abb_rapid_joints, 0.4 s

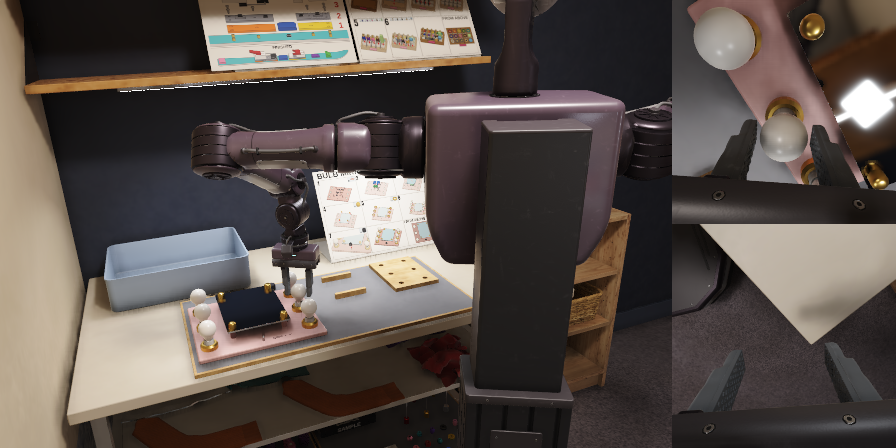R joints 101 46 -116 104 -70 3 65, 462 -218 922, 0 0 -100, 99 -14 0, 69. L joints 74 99 -102 115 -64 -9 99, 292 451 857, 0 0 -100, 8 100 0, 46. Torso joints 764. Base. Camera -868 169 1459, 93 14 -34, 14 -99 -4
T_ROB_R: MoveAbsJ [101.4,46.1,-116.4,104.5,-70.5,3.3,65.3], vmax, fine, tool0;
T_ROB_R: g_MoveTo 69.2;
T_ROB_L: MoveAbsJ [74.3,98.8,-102.0,115.3,-63.7,-9.3,99.4], vmax, fine, tool0;
T_ROB_L: g_MoveTo 46.2;
Set_torso [764.1];
Set_base [0.0,0.0,0.0];

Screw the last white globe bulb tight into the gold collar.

T_ROB_R: MoveAbsJ [101.1,46.1,-116.3,104.3,-70.4,3.1,65.2], vmax, fine, tool0;
T_ROB_L: MoveAbsJ [79.6,99.0,-107.0,115.0,-64.1,-9.8,128.9], vmax, fine, tool0;
T_ROB_L: g_MoveTo 42.2;
Set_torso [765.8];
